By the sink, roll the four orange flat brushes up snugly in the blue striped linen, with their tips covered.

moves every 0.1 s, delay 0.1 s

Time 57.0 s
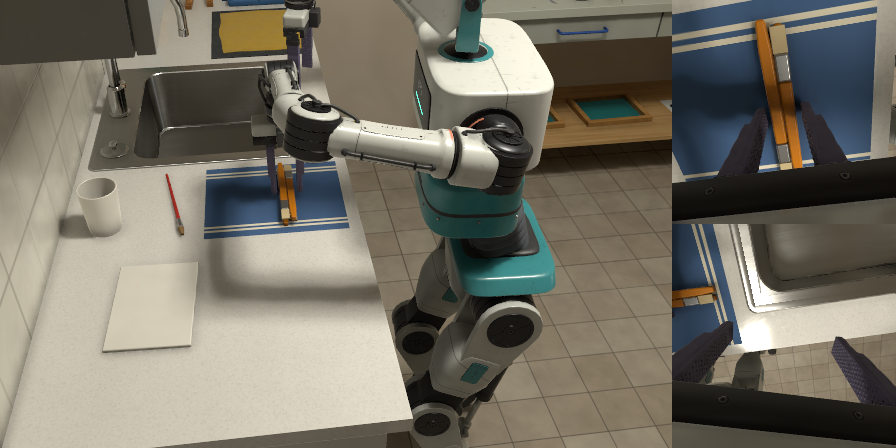C537 R482691635500600500522500597118e530643690 L475724576500600500599500511044e491647504

R517527470499532500471 L529495482500500500496e503491478
R517527469499532500500 L532499481
R517526469499533500484 L533500481500500499497
R517526470499533500500 L533500482
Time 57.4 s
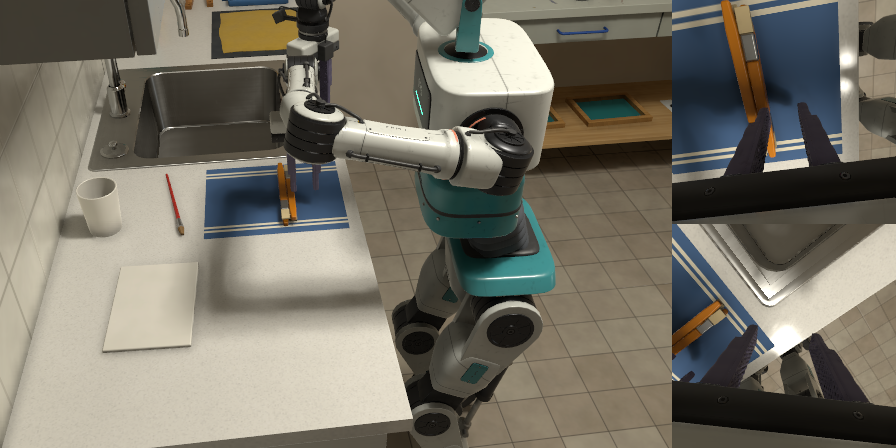C537 R490703622500600501566500575067e525642688 L486720570499600500599501510036e492642495

R517526470499532500483e481495485 L533501482499500499496
R516526470499532500500e479494482 L531504482
R515527472499531500495e477498479 L528508483
R512530479499523499500e480505483 L519515489
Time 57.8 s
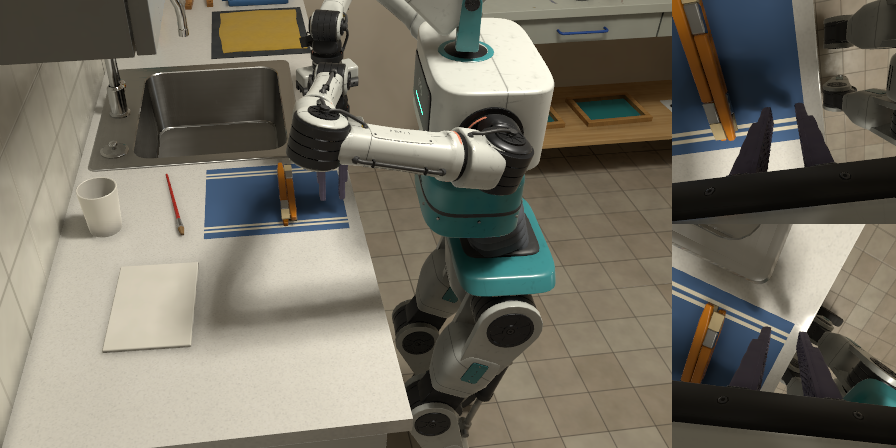C537 R497715608500600501594500534034e516640681 L500721561499600500599501510029e494641487

R507530487499513500500e485509488 L509519495
R503524495499506500500 L503517498
R501516499 L501512500500500500500
R500508500 L501506500
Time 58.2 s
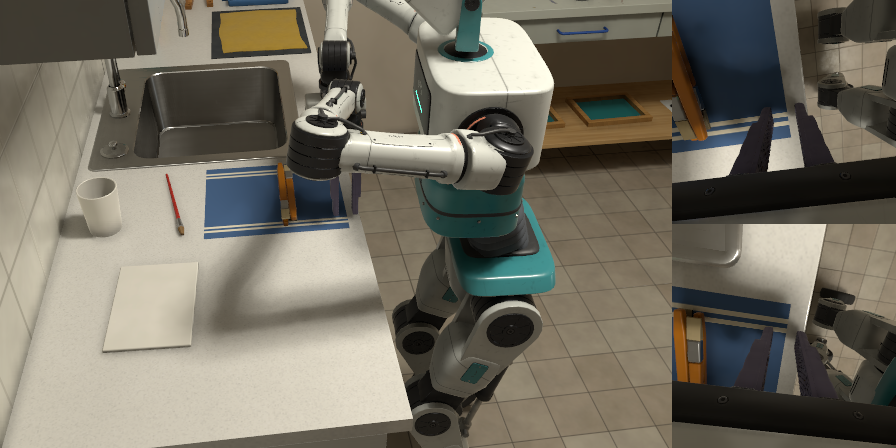C537 R501727602500600501599500511029e509643675 L506728558500600500599500510029e493644486

R500503500
hold
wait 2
R500501500 L500501500
L500503500
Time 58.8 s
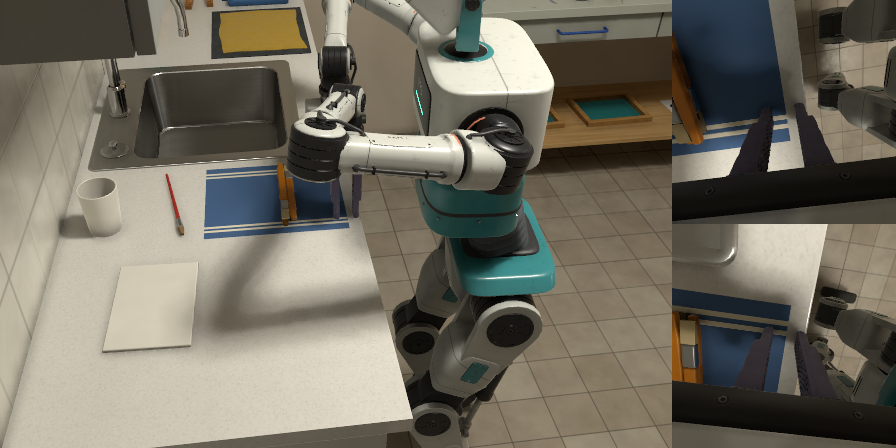C537 R501729602500600500599500511029e508645675 L506729558500600500599500511029e493645486

R500501500 L500503500
L500504500
R500502500
R499502500500500500486 L500503500500500499486
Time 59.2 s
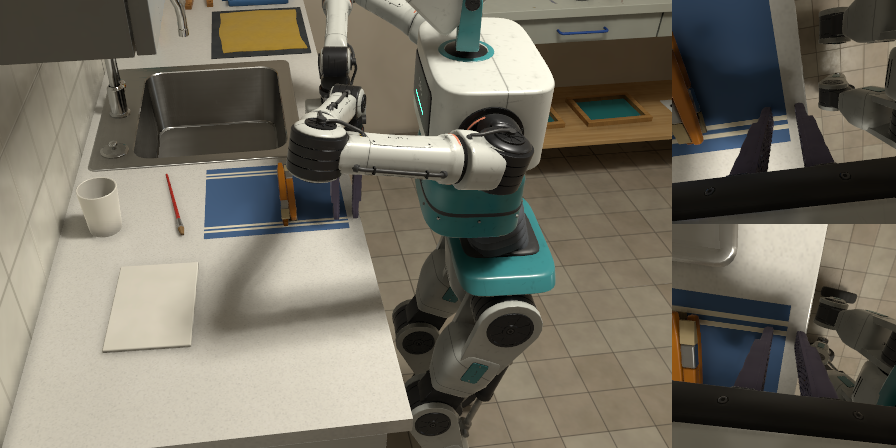C537 R501730602500600500599500511029e508645675 L506730558499600500599501511029e493645486

R498502500 L498503500
R496502500500500500471 L496503499500500499471
R495502500 L496503499
R496502500 L497503499
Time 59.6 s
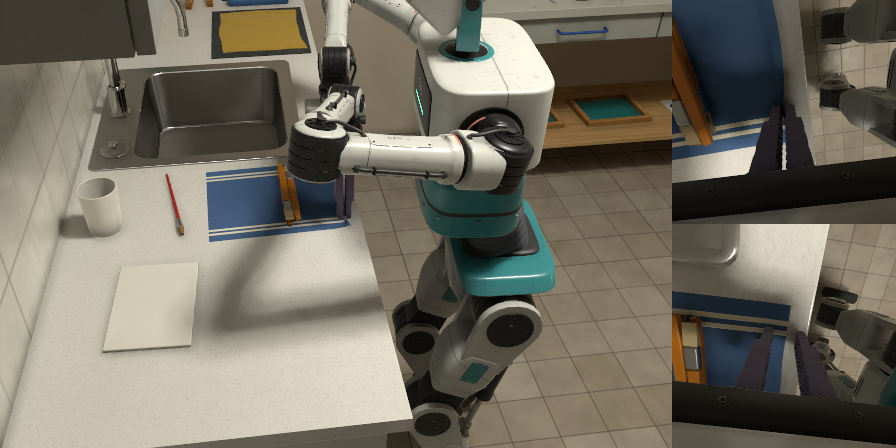C537 R500730602500600500599500511022e508645675 L505730558500600500599500511002e493645486

R498502500 L497503499
hold
hold
hold
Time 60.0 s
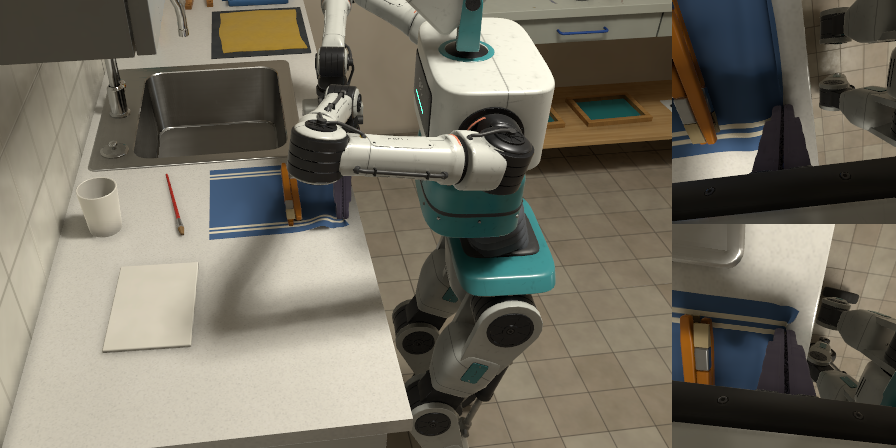C537 R499730602500600500599500511002e508645675 L504730558500600500599500511002e493645486

R495491500 L495492499
R490479499 L490480498
R485471498 L485471498
R480470497 L481470498
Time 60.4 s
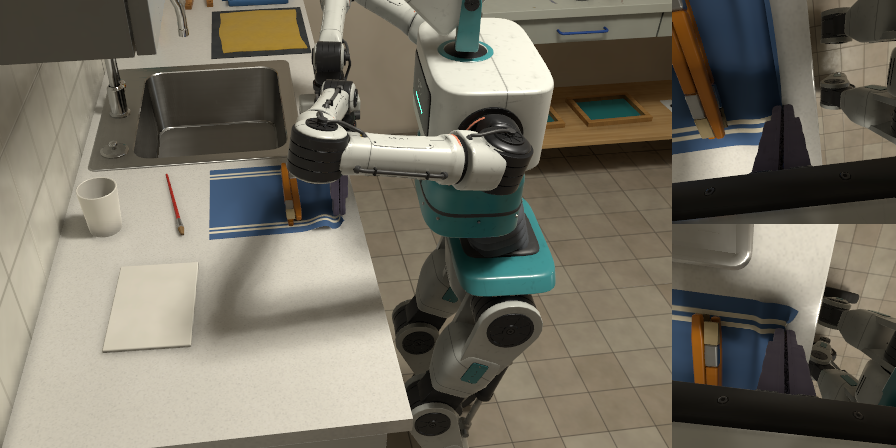C537 R497725601500600500599500511002e509643675 L502725558500600500599500511002e494643484

R474474497 L474474497
R470480497 L470480496
R469488497 L468488496
R469496496e491496488 L468496496e501499500
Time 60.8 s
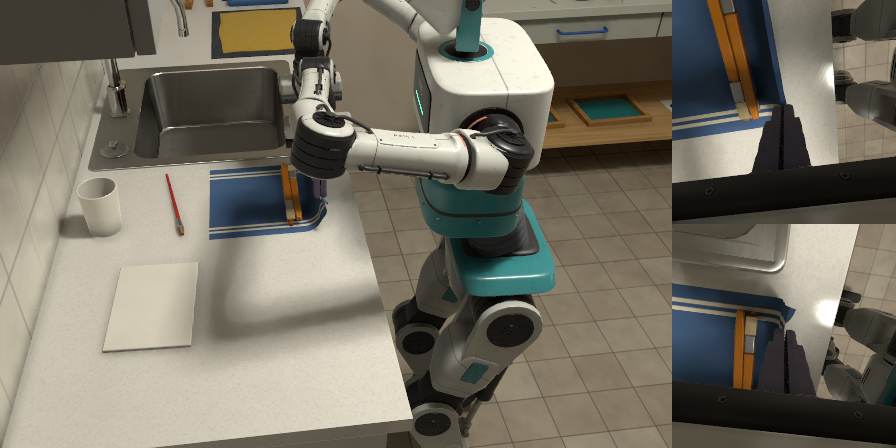C537 R486714600500600500599500511002e508639672 L491714556501600500599499511002e495640482

R469502497 L469502497
R470505497 L471505497
R475506498 L476506497
R481505498500500501527 L482505498500500501527
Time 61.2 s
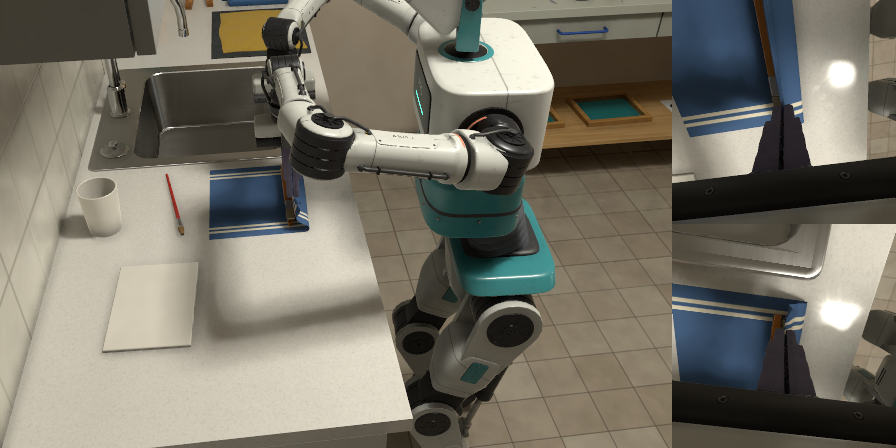C537 R473713599501600500599499511002e503639667 L477714555501600500599499511002e495641482

R491503499 L490503499
R497501500
hold
L500500500
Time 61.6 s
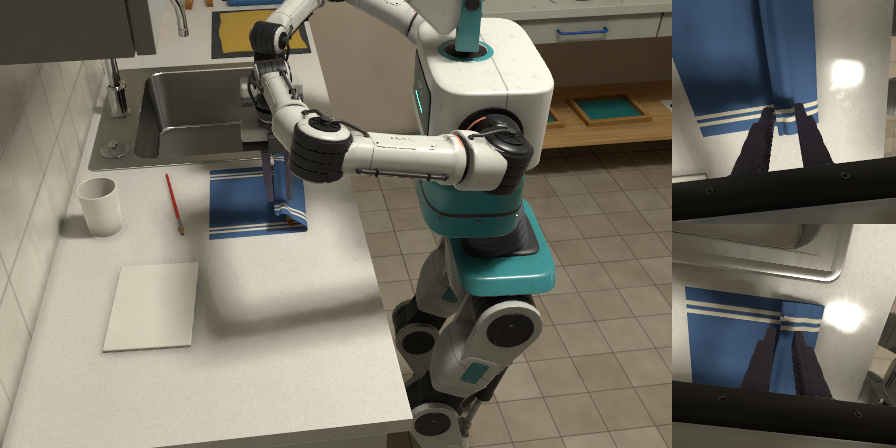C537 R467715598500600500599500511029e502640665 L472715554500600500599500511029e494643483

hold
hold
hold
hold
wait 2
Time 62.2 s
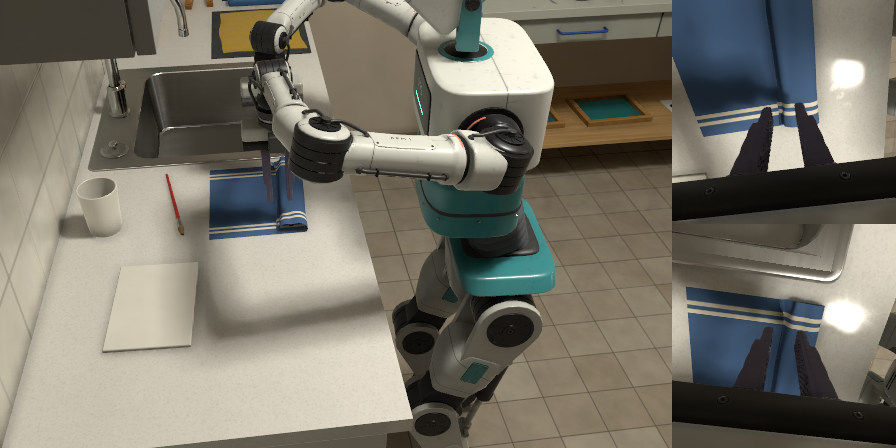C537 R467715598500600500599500511029e502640665 L472715554500600500599500511029e494643483

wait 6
R487502498 L487503498
R472505497 L472506497
R460509495 L460508495e496507510
R453510495 L453509494e495508515
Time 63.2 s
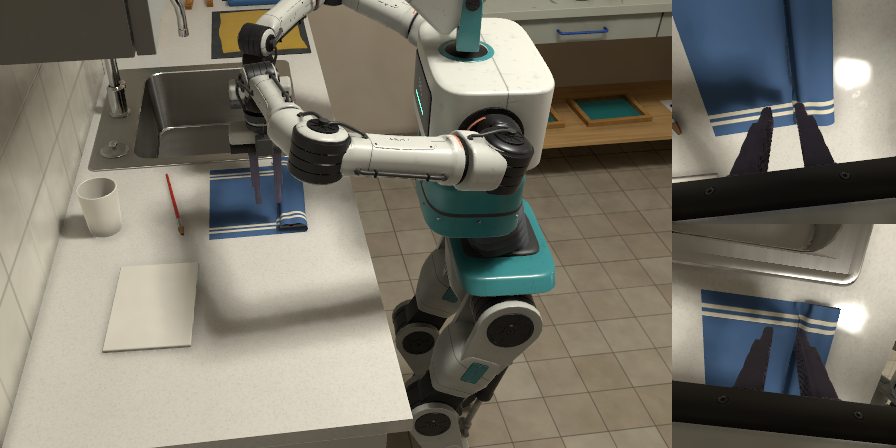C537 R459716597500600500599500511029e500642662 L464717554501600500599500511029e494644484

R450510494500500500500 L450509495e495511518
R450511494 L451511495e495513522
R457515495 L457516495e496514522
R466520497 L467520496e497514520
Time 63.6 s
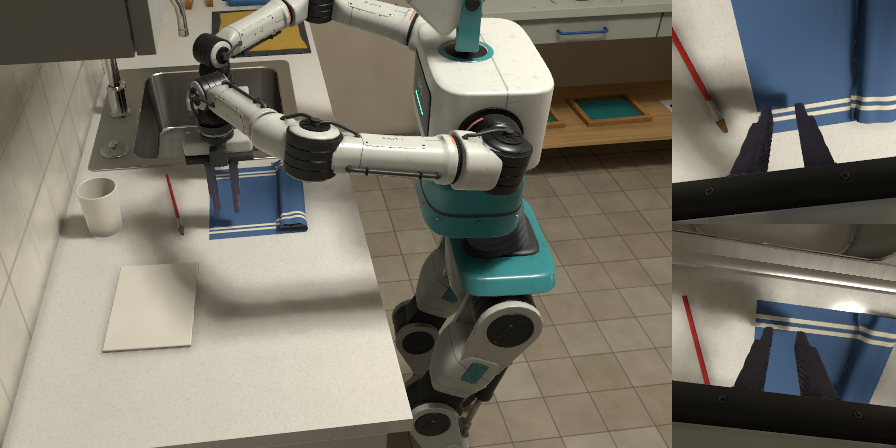C537 R438721595502600500599498511029e492646648 L443721551501600500599499511029e491649493

R480520498 L481519498
R493517499 L493516500
R499509500 L499510500
hold
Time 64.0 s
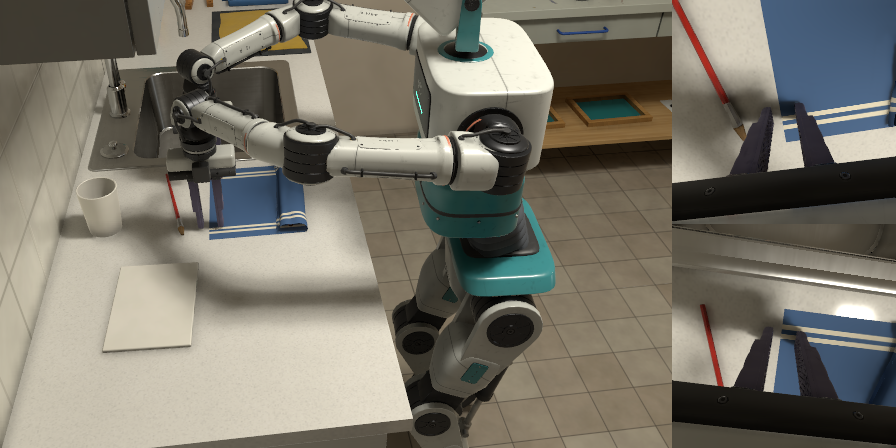C537 R430729594501600500599499511029e489652640 L436729550501600500599499511029e490655499

L499500500
hold
hold
R500501500 L500501500
R500502500 L500503500
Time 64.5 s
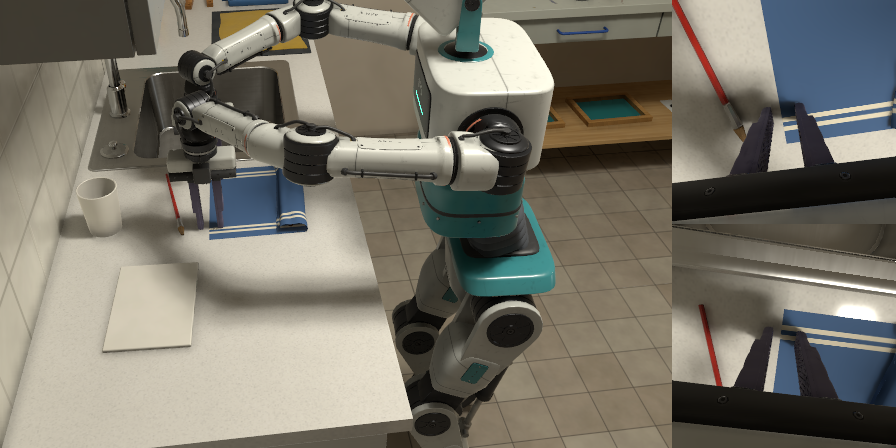C537 R430729594500600500599500511029e489652641 L436729550500600500599500511029e490655499

R500503500 L500505500
R499504500 L500506500
hold
R500504500500501500486 L500505500500500500486
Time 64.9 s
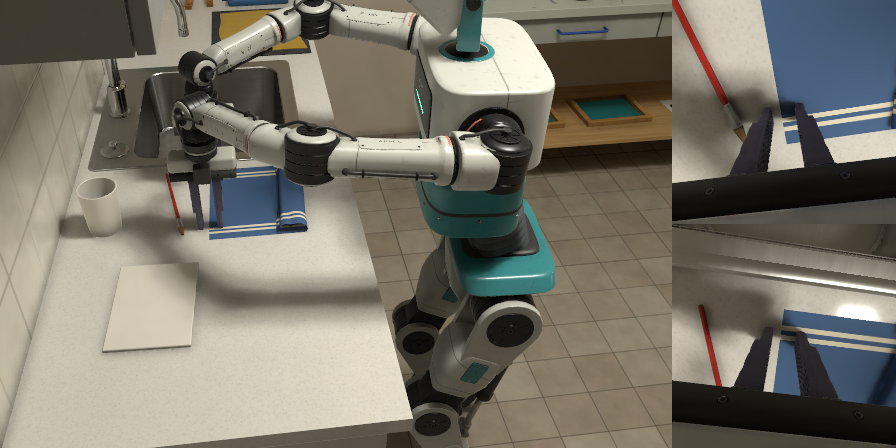C537 R430730594500600500599500511029e489653641 L436730550500600500599500511029e490655499

R502504500 L502505500
R503504501500500500471 L504505501500500500471
R503504501 L505505501
R504503501 L504505500
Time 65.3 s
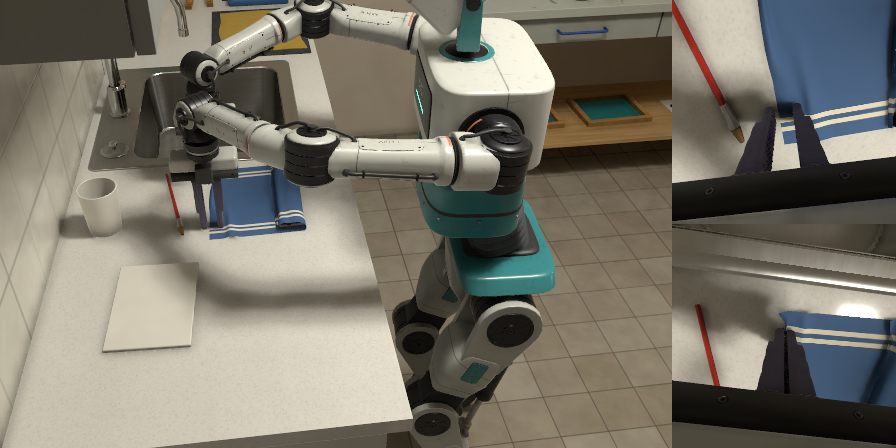C537 R431730594500600500599500510002e489653642 L437730551500600500599500511012e490655498

hold
R501504500
hold
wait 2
R506489501 L506490500
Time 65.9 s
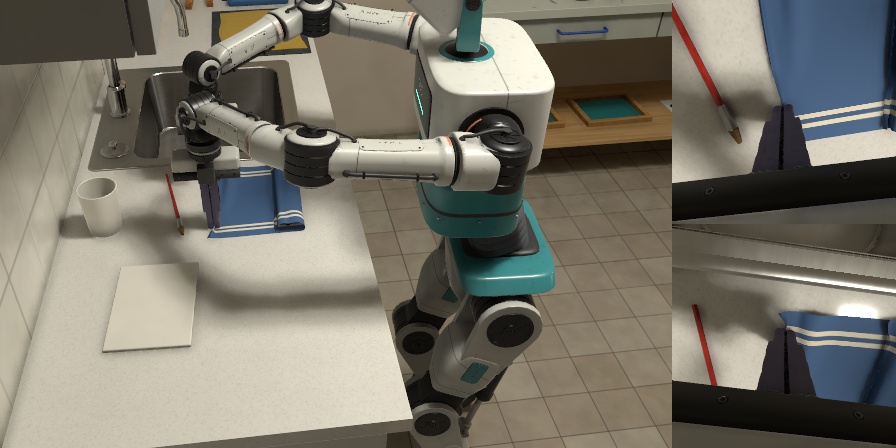C537 R432730594500600500599500510002e489652643 L437729551499600500599501511002e490655497

R513474501 L512475500
R519460502 L519460502500500501500
R525456503500500501500 L525456503e506472486
R531459503500500502500 L530459503499500502500
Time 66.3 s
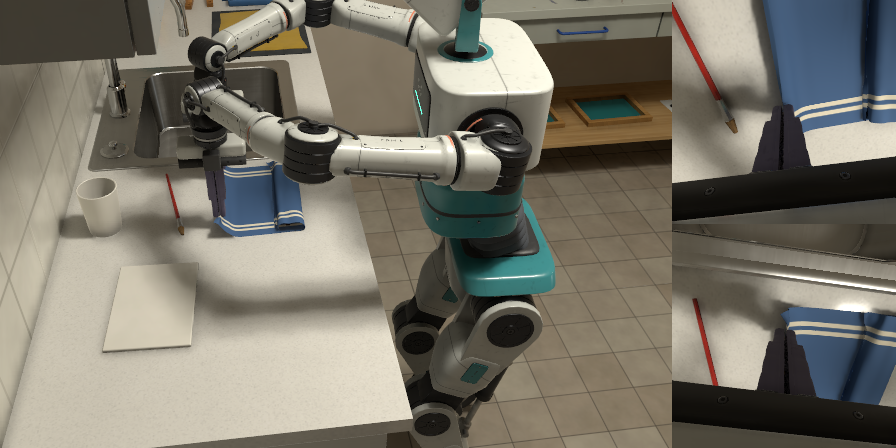C537 R437719595499600500599501510002e491647647 L442719551499600500599501511002e491649493

R536464504500500503500 L536464504499500503500
R541471505500500503500 L542471505500500504500
R546477505499500504500 L546478505500500504500
R549486505499500504500e523488528 L548486506499500504500e509481489
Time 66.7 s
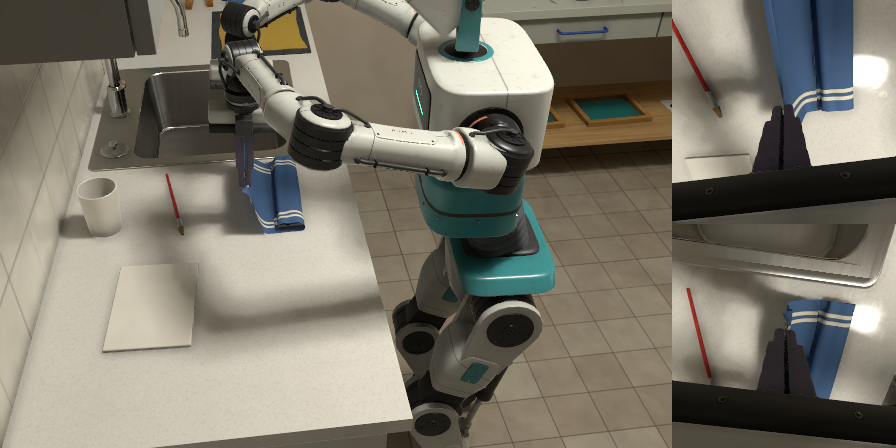C537 R453703596493600500599507510002e499637659 L458703553492600500599508511002e495638485

R550493506500500504500 L550493506499500504500e509482494
R551501506500500504500 L551501506499499504500e506487497
R550507505499500504500 L549507506499499504500e503490502
R545515504499500503500 L544514506499500503500e500495507
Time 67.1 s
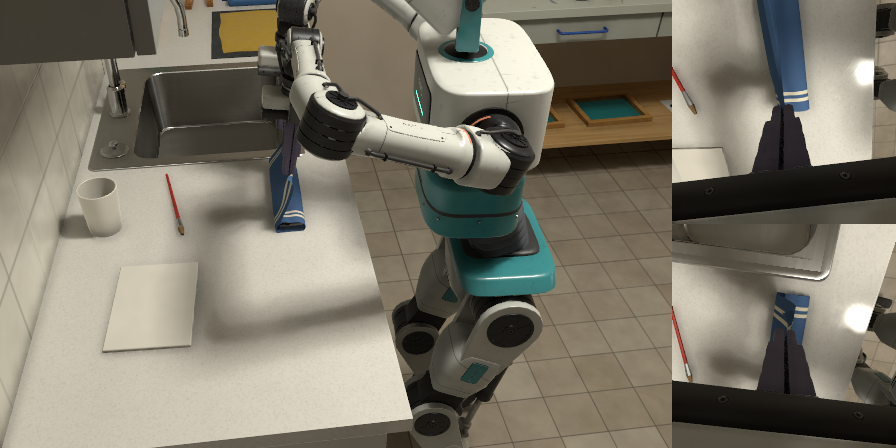C537 R475699599485599499598515510002e509633671 L480700555484599499598516511002e499631481

R538520504500500502500 L539520505500500502500e499498509
R529521503500500501500 L529521504500500501500
R520517502499500501528 L520517503500500501528
R511510501 L511510501
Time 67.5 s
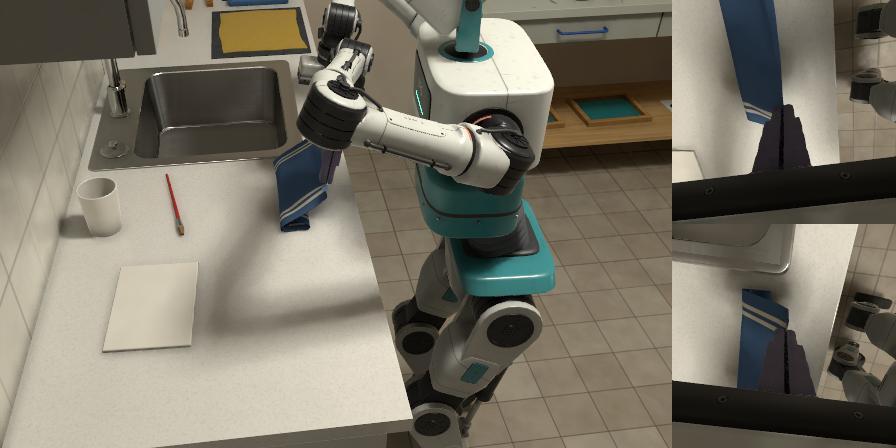C537 R492707601480598498597520510002e514635677 L497707557480598498597521511002e499629485

R504503500500500500500
hold
hold
hold
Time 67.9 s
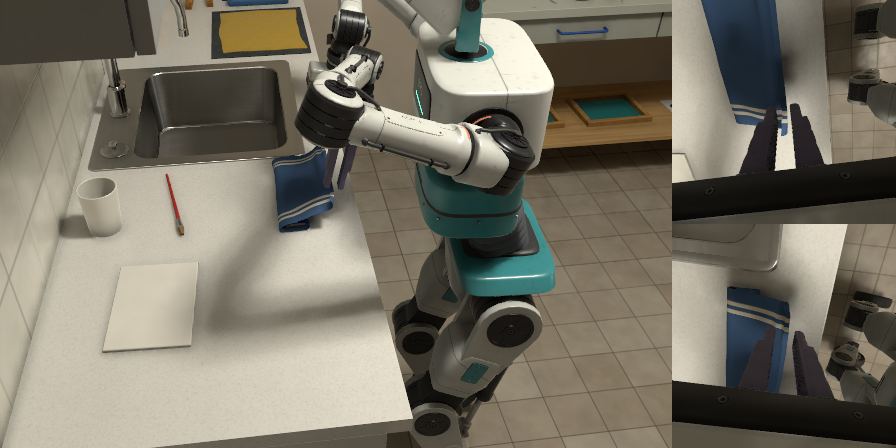C537 R495709601480598498597521510030e514636677 L499710557479598498597521511028e498629486

hold
hold
hold
hold
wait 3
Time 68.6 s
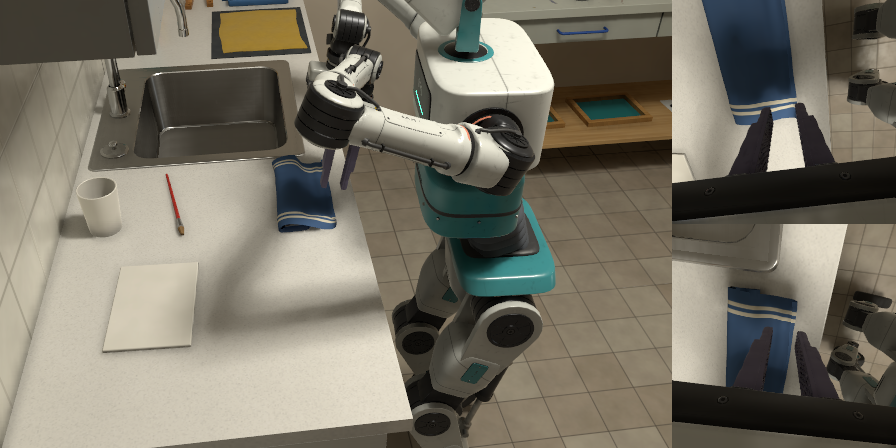C537 R495709601480598498597520510030e514636677 L499710557479598498597521511030e498629486

hold
hold
hold
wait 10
R489502493498500497511 L488502505502501497511
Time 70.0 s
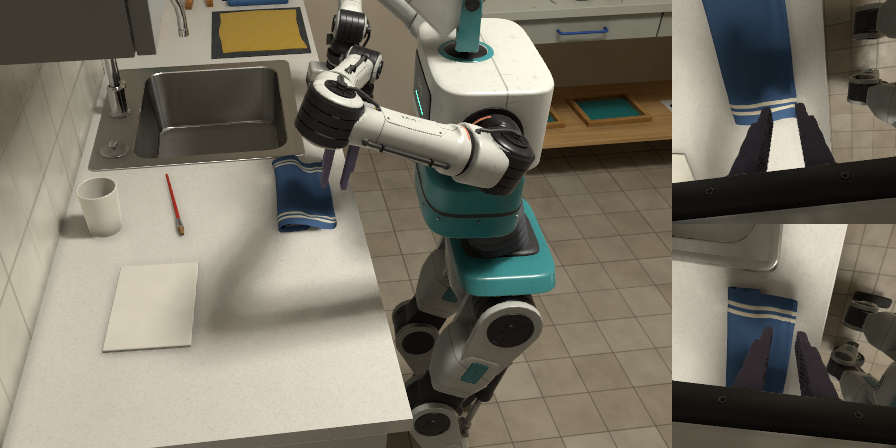C537 R495709601480598498597520510030e514636677 L499710557479598498597521511030e498629486

R477505486496499493527 L475504510505501494527
R468507479495499489500 L465507513508501491500
R464508476494499488539 L460509516509501489539
R466515478495499490500e479511480 L461515514508501491500
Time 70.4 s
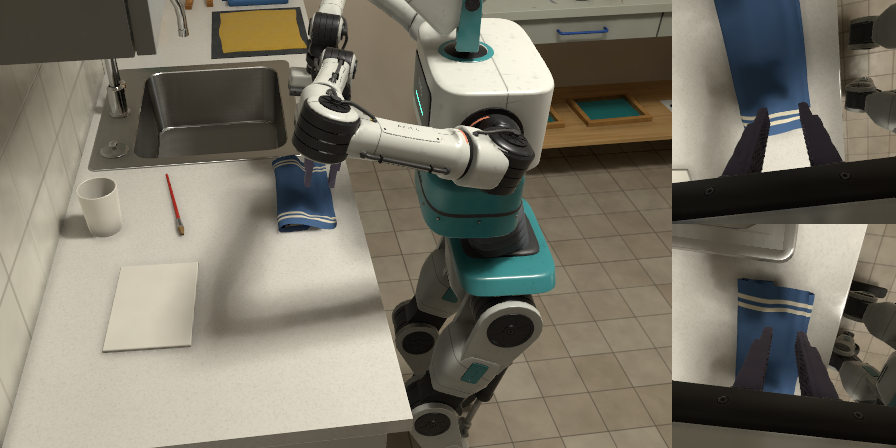C537 R486711595490599493599511510034e509639674 L490711561488599505599511511049e496636483

R471523484496499493512e483513484 L467522510506501494500
R482527491e489514490 L481527505
R492528497499500500493e495513498 L493528502501500500493
R498524500 L499523501
